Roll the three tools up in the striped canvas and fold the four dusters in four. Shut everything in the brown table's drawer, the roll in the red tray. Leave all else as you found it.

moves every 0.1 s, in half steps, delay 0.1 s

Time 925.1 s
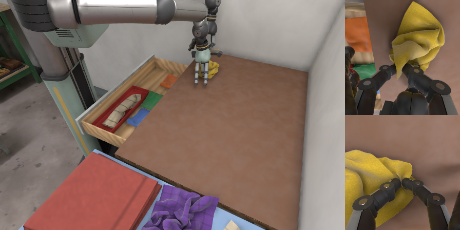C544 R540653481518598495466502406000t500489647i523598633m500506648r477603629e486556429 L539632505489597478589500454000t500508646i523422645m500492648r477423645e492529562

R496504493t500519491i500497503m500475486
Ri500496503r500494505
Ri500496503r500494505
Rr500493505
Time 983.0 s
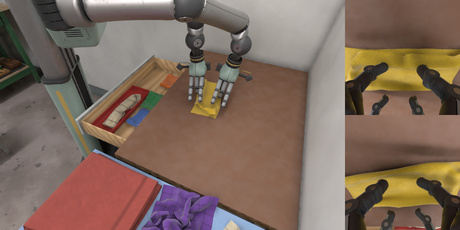C544 R551646434483598506467500406043t500469645i523602629m500530646r477601631e504541396 L528647441516599495533500594044t500531645i523399631m500470647r477398629e496550511

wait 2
L499498502
R497498503
hold
L499498502
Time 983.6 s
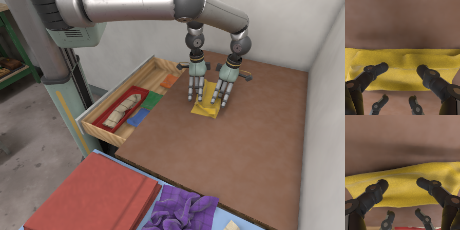C544 R551646435483598506467500406043t500469645i523602629m500530646r477601631e504541396 L528647441516599495533500594044t500531645i523399631m500470647r477398629e496550511

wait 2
R496500501 L497502503
R494504502499498498500 L497506503500498500500
R494510502 L496510501
R494514500500496500500 L498514501499498498500
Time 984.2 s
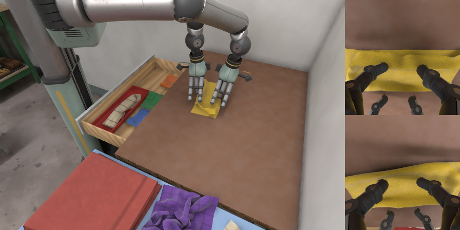C544 R551647435484599506468500405043t500469645i523602629m500530646r477601631e504541396 L528648442516599495533500594044t500531645i523399631m500470647r477398629e496550511

R494516500500496500500 L499516502499496498500
R494514502500496500500 L497514503
R495510503500496500500 L498510501500498500500
R494506502 L498506501
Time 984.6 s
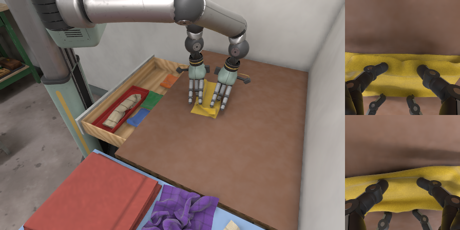C544 R550650435484599505470500405043t500469645i523602629m500530646r477601631e504543397 L528651442517598495531500595044t500531645i523399631m500470647r477398629e495553510

R496504501
L496500501
hold
hold
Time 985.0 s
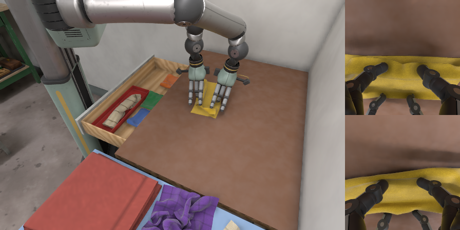C544 R550651435484598505471500404043t500469645i523602629m500530646r477601631e504544397 L528652442517598495530499595044t500531645i523399631m500470647r477398629e495553510

hold
R496500501 L498500501
R496502501 L500502500
R496502501 L500504500
R496502501t500499499 L499504502
L499504502
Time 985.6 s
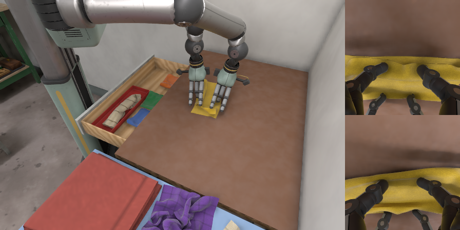C544 R550652435484599505471500404043t500469645i523602629m500530646r477601631e504544397 L528653442517598495530499595043t500531645i523399631m500470646r477398629e495554510

R496502501 L499504502
Rt500499500
R498502501 L499504502500498500500m500499501
Rt500499501
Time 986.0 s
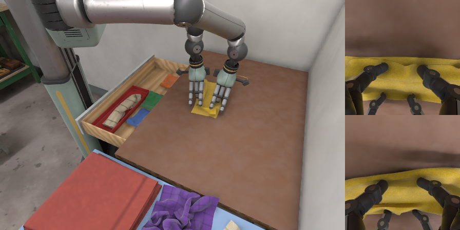C544 R550653435484599505471500404043t500469644i523602629m500530646r477601631e504545397 L528653441517598495531500595043t500532645i523399631m500471646r477398629e495554510

hold
Lm500498501
hold
Rm500501501
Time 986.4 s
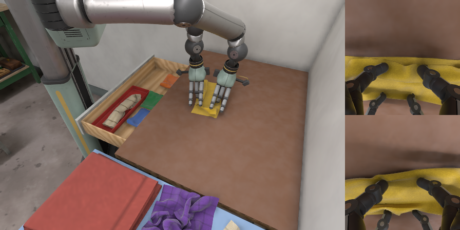C544 R550653435484599505471500404043t500469645i523602629m500529646r477601631e504545397 L528654441517598495530500595043t500532645i523399631m500471646r477398629e495554510

Rt500502500m500498500r500502498 Lt500497500i500498498m500502501
R496502501t500505500m500495500 Lt500495500m500504500
hold
R498504501t500505500m500495500 Lt500495500m500504500
R498504501t500505500m500495500 Lt500495500m500504500
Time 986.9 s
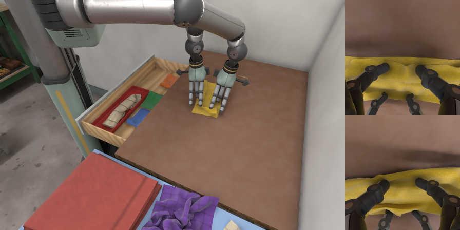C544 R550653435484599505471500404037t500472645i523602629m500526646r477600632e504545397 L528654441517598495530500595038t500529645i523400632m500473646r477398629e495554510

Rm500495500 Lm500504501
Rt500505500m500495500 Lt500496500
Rm500495500 Lt500496500m500504500
Rt500504500m500495500 Lt500496500m500504500
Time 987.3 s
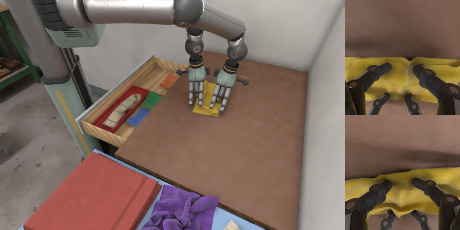C544 R550653435484599506471501404029t500475645i523602629m500522646r477600632e504545397 L528653441517598495530500595031t500525645i523400632m500476646r477398629e495554510

Rt500504500 Lt500496500m500504500
R496504499t500504500m500495500 Lt500496500m500504500
Rt500504500 Lt500496500
Rt500504500m500496500 L499504502t500496500m500504500
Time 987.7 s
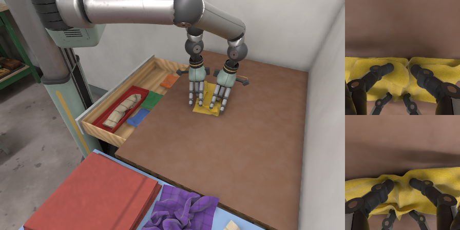C544 R550653435484599506471501404021t500479645i523602629m500517646r477600632e504545397 L528654442517598495530500595024t500521645i523400632m500480646r477398629e495554510

Rt500504500m500496500 Lt500496501m500503501
Rt500504500m500496500 Lt500496501m500503501
Rt500504500m500496500 Lt500496500m500503500
Rt500504500m500495500 Lt500495500m500504500
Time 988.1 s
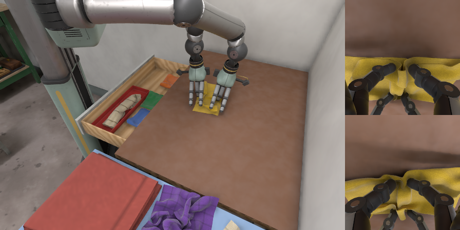C544 R550653435484599506471501404014t500482645i523602629m500514646r477600632e504545397 L528653442517598495530500596017t500518645i523400632m500483646r477398629e495554510

Rt500504500 Lt500494500m500505500
Rt500504500m500495500
Rt500505500m500495500 Lt500494500m500504500
Rm500494500 Lt500500499m500505500
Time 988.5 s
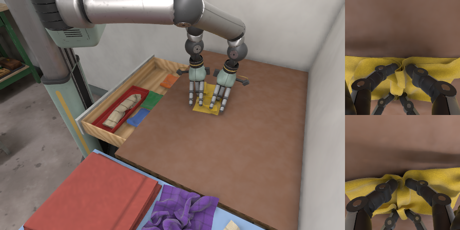C544 R550653435484599505471501404009t500484645i523602629m500511647r477600632e504545397 L528653442517598495530499596009t500514645i523400632m500487646r477398629e495554510

Rt500505500m500494500 Lm500505500
Rt500501499m500498499 L496504499m500505500
Rt500507498i500499501m500490496r500502498 Lm500505500
R498504501t500512495i500494505m500482491r500499501 L499504502m500505500
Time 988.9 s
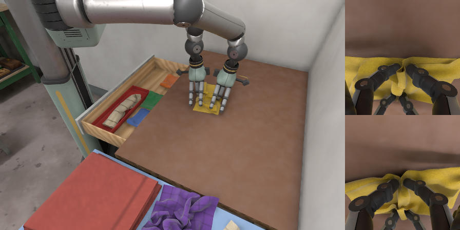C544 R550653435484599505471501404005t500486645i523602629m500508647r477600632e504545397 L528653441517598495530500595006t500514645i523400632m500491647r477398629e495554510

Rt500516493m500476488r500495504 Lm500505500
Ri500494505m500478488r500493505 Lm500501499
Ri500494505r500493505 Lt500494498i500498499m500509496r500502502
R496504499i500494505r500493505 L499506504t500489496i500502501m500517492r500506505
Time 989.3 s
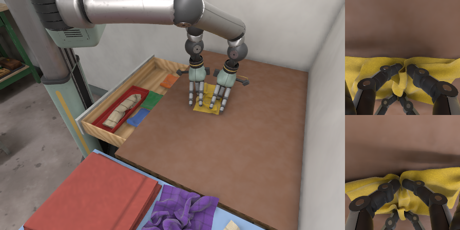C544 R550653435484598505471500404000t500488645i523596634m500506646r477594636e504545397 L528653441517598495530500595004t500515645i523400632m500493647r477398629e495554510

Ri500493505r500493504 Lt500485494i500505504m500522488
Rr500493504 Li500506505r500506505
Li500506505r500506505
Ri500497502r500494503 Li500507505r500506505
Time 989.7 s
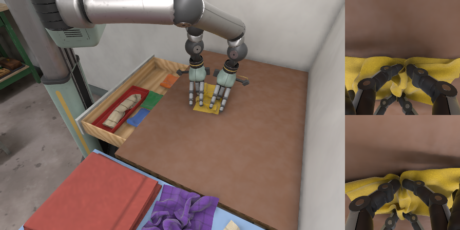C544 R550653435484599505471500404000t500488645i523589640m500506646r477586641e504545397 L528654442517598495530500595001t500513644i523404635m500494646r477404634e495554510

Ri500497502r500494503 Li500507505r500507505
Li500506504
Rr500496502 Li500505503
Rr500497501 Lr500502501
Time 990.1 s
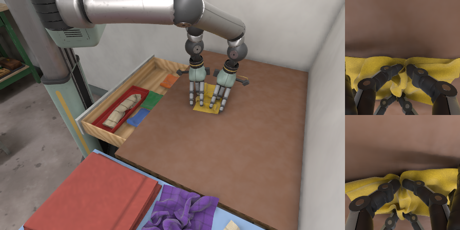C544 R550653435484599505471500404000t500488645i523586642m500506646r477580644e504545397 L528654442517598495530500596001t500513644i523412640m500494646r477411640e495554510

Li500503502r500502501
Li500503502r500503502
Lr500504502
Li500501500
Li500499499r500501501
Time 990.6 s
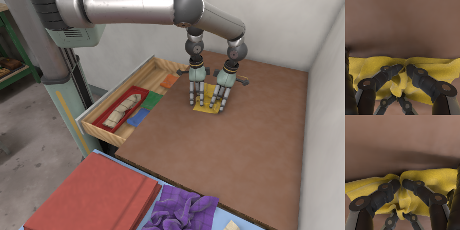C544 R550653435484599505471500404000t500488645i523586642m500506646r477578645e504545397 L528654442517598495530500595001t500513644i523416643m500494646r477415642e495554510

R498506501 Li500499499r500502501
Li500502501
R496504499 Lr500499499
Li500503502r500500499
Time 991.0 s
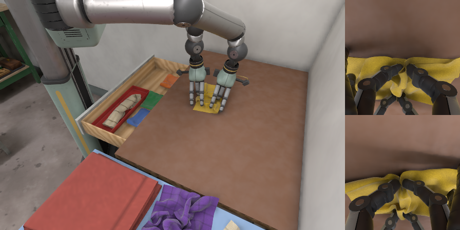C544 R550653435484599505471500404000t500488644i523586642m500506646r477578645e504545398 L528654442517598495530500595001t500513644i523416643m500495646r477418644e495554510

Lr500501500
Lr500503501
Li500500499r500505502
Li500499499
Li500500499
Li500503501
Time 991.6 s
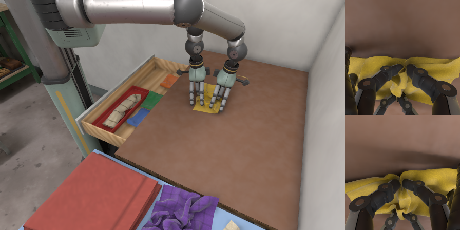C544 R550653435484599505471500404000t500488644i523586642m500506646r477578645e504545397 L528654442517598495530500595001t500513644i523419644m500495646r477421644e495554510

hold
R498496501 L496498501500502500500i500503502
R498486501498504501500 L496488501500504500500i500502501
R498470501499506502500 L497472503498504501500
R498456501501506502500 L497458503498504499500
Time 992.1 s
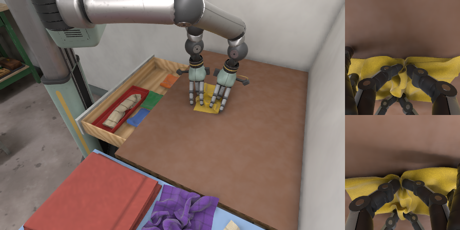C544 R550652435484598505470500405000t500488644i523586642m500506646r477578645e504544397 L528653442517598495531500595001t500513644i523421645m500495646r477422645e495554510

R498450501501504502500 L496450501499504496500
R498450499 L496450501
R498448501501500502500 L496450501
R498450501501500504500 L496450501499500498500
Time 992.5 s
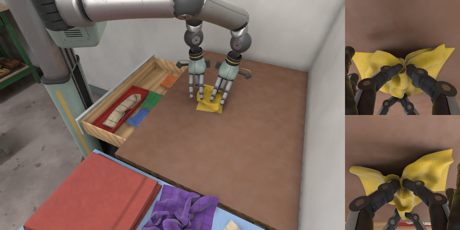C544 R550642435482598506467500406000t500488644i523586642m500506646r477578645e504538396 L528643442518598494534500594001t500513644i523422645m500495646r477422645e496548513

R498450501 L497450503
R498450501501502502500 L497450503
R496452501 L496450501500502500500e498446501
R496450501500504500500 L496450501e496440501
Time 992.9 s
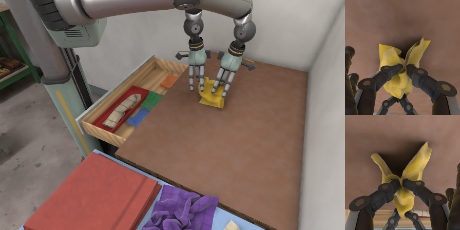C544 R550631435480598507467500406000t500488644i523586642m500506646r477578645e503532395 L527632442519598493534500594001t500513644i523422645m500495646r477422645e496542515

R492450502 L495450503500504500500e495452505
R492452502500502500500 L493452506e495452505
R494456502498502501500 L495456505500502500500e492452502
R492470502498502501500 L497470503500502500500e494466502
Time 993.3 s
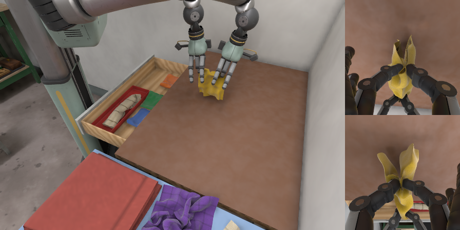C544 R550620435481598507465500406000t500488644i523586642m500506646r477578645e502525393 L527622442519598493536500593001t500513644i523422645m500495646r477422645e495530515

R494482502500502500500 L497484503e496484501
hold
L496498501
L498496501
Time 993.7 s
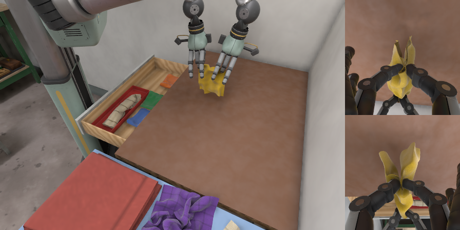C544 R549616435481598507464500407000t500488644i523586642m500506646r477578645e501523392 L527618443519598493537500593001t500513644i523422645m500495646r477422645e494525515

hold
hold
hold
hold
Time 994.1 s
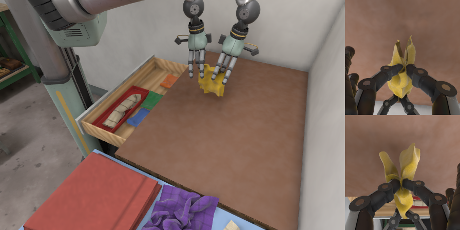C544 R549616435481598507464500407000t500488644i523586642m500506646r477578645e501523392 L527617443519598493537500593001t500513644i523422645m500495646r477422645e494524515

hold
hold
hold
hold
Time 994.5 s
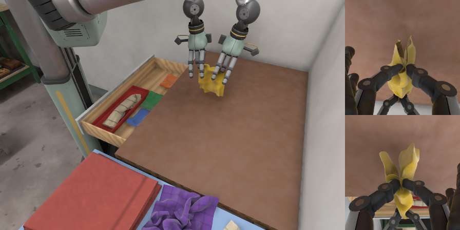C544 R549616435481598507464500407000t500488644i523586642m500506646r477578645e501523393 L527617443519598493537500593001t500513644i523422645m500495646r477422645e494524515

hold
hold
B498501500
B489505500
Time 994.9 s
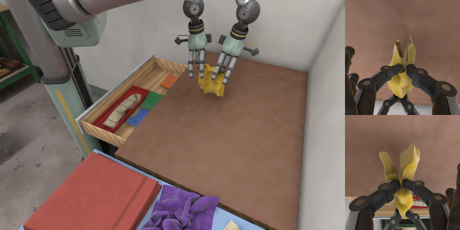C544 R549616435481598507464500407000t500488644i523586642m500506646r477578645e501523393 L527617443519598493537500593001t500513644i523422645m500495646r477422645e494524515

B476512500
B463519500
B455523501
B451525501
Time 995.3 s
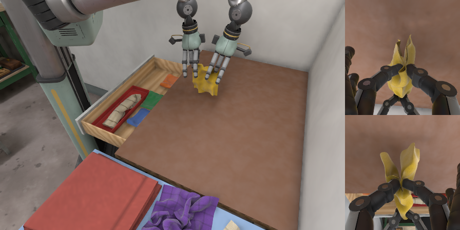C544 R540617438480598507464500407000t500488644i523586642m500506646r477578645e491522396 L518618446518598493537500593001t500513644i523422645m500495646r477422645e484524520

B450525500
B455522500
B464518500
B475512500
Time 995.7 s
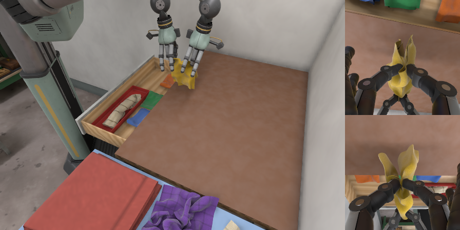C544 R517615449481598507464499407000t500488644i523586642m500506646r477578645e470523406 L494617456519598493537500593001t500513644i523422645m500495646r477422645e462524529

B490505500
hold
hold
hold
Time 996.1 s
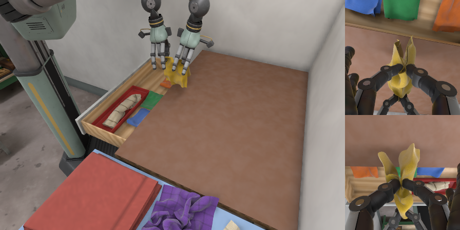C544 R511616452481598507464499407000t500488644i523586642m500506646r477578645e463523410 L488617459519598493536500593001t500513644i523422645m500495646r477422645e456525531

R490494501500500500500
hold
hold
hold
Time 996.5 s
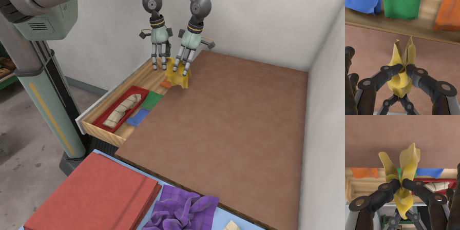C544 R511616451480598507464499407000t500488644i523586642m500506646r477578645e463523408 L488617459519598493537500593001t500513644i523422645m500495646r477422645e456524531

R501500502
hold
R496498501
hold
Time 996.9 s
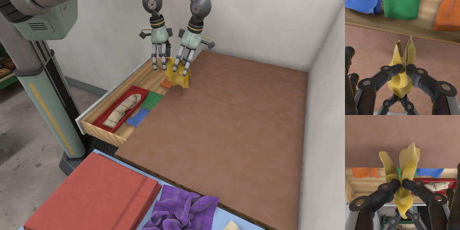C544 R511616451480598507464499407000t500488644i523586642m500506646r477578645e463523409 L489618459519598493536500593001t500513644i523422645m500495646r477422645e456524531

hold
hold
hold
hold
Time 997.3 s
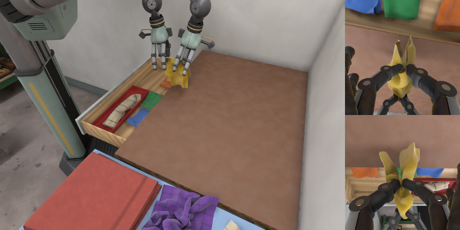C544 R511616451480598507464499407000t500488644i523586642m500506646r477578645e463523409 L488617459519598493537500593001t500513644i523422645m500495646r477422645e456524531

R489498507500506500500 L493498512500506500500
R483498513500514500500 L488498524500514500500
R474498519499520498500 L482498536500520500500
R468498527499526498500e496502478 L479498545500526500500
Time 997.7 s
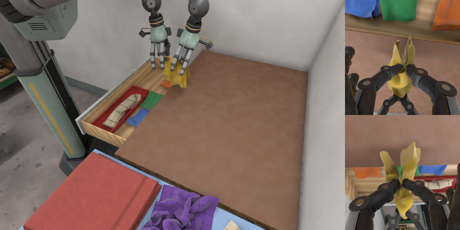C544 R509616453481598508457499410000t500488644i523586642m500506646r477578645e463523407 L487617462518598491543500590001t500513644i523422645m500495646r477422645e456524535

R464500530500528500500e495496483 L478498549500528500500
R464498530500530500500 L478500549498528501500
R463498532502530499500 L477500547498528501500
R462500530502530499500 L475500548500530500500
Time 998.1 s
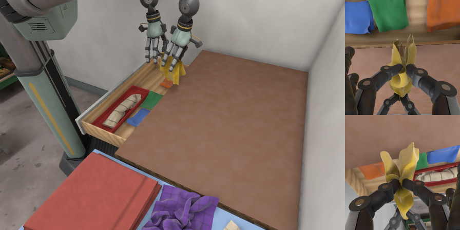C544 R502616459484598512439500421000t500488644i523586642m500506646r477578645e462523401 L482617472517598487561500579001t500513644i523422645m500495646r477422645e455523547

R460500531500528500500 L477500547501528502500
R461500533500528500500 L477500547501528502500
R458502536499528502500 L476500550499530502500e483494554
R456504536499528502500 L476502550499528502500
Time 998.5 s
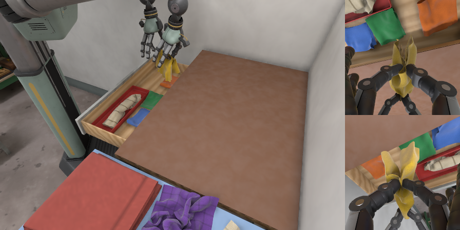C544 R493617466487598516423500436000t500488644i523586642m500506646r477578645e461525397 L477618482513598483577501564000t500513644i523422645m500495646r477422645e452523560

R456504538501528502500 L476504550499528502500
R456506536501528502500 L474506550501528502500
R454506537499528502500 L475506548501528504500
R452506537499530502500 L473508548499530504500
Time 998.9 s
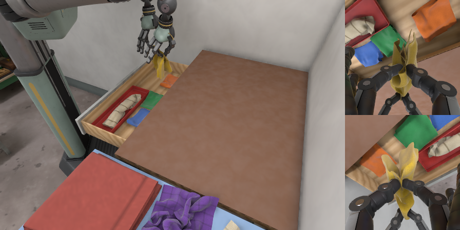C544 R484618474488598518411498454000t500488644i523586642m500506646r477578645e462529396 L472619493507598481589502546000t500513644i523422645m500495646r477422645e447522572

R454508537499530502500 L475508546499530502500
R454508537501528502500 L476510543499528502500
R453510535501528502500 L478510541501528502500
R457510534499528502500 L477510537501528502500
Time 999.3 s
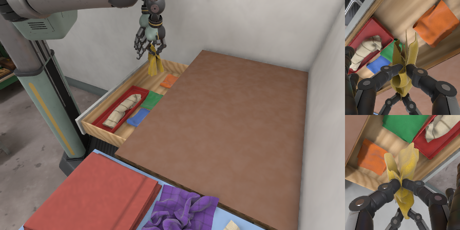C544 R474620483491598519403496475000t500488644i523586642m500506646r477578645e463532399 L467621503501598479597505525000t500513644i523422645m500495646r477422645e442523582

R457512532499528504500 L480512534501528504500e486500518
R457512532502528506500e506516521 L482514534502528506500e491498513
R459514531502528506500 L483514529500528508500e494502508
R458518529502528508500 L483516529500528508500
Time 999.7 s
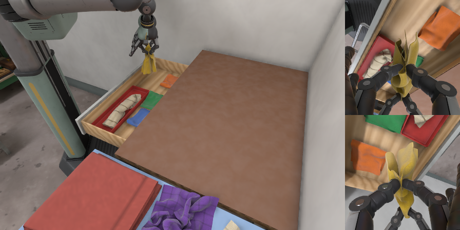C544 R465623490492597521400492497000t500488644i523586642m500505646r477578645e464536403 L463624511493598479600508503000t500513644i523422645m500495646r477422645e438524587

R458522529502528508500 L485520529502528508500
R462522530502528506500 L484522527502528508500
R462526528502528506500 L483528523502528508500
R461530525502528508500 L485530521502528508500
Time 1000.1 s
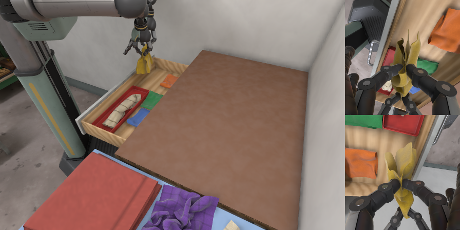C544 R456628497491597524403487518000t500488644i523586642m500505646r477578645e465542408 L459629517483597482597514482000t500513644i523422645m500495646r477422645e437525588

R462534522502528508500 L484534519502528508500
R466538519502526506500 L483538515502526506500
R469550514502522508500 L482552511504522507500
R472562511505518511500 L483562506507518511500
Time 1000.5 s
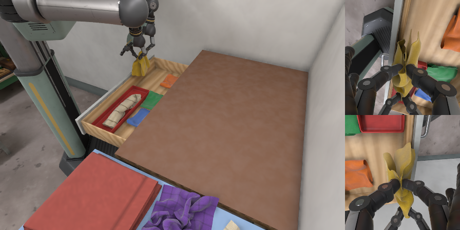C544 R449637502491596526409481538000t500488644i523586642m500505646r477578645e466550412 L456638522475596487591519463000t500513644i523422645m500495646r477422645e440528586

R479560507504512509500 L486558504506512509500
R486544504503506505500 L494542502503508505500
R492522502503504503500 L494522502
R496504499
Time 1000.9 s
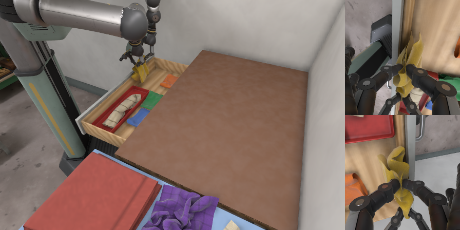C544 R445648504487595529414474544000t500488644i523586642m500505646r477578645e464561413 L454649523468594493586526455000t500513644i523422645m500495646r477422645e445535579

L498498499
hold
hold
hold
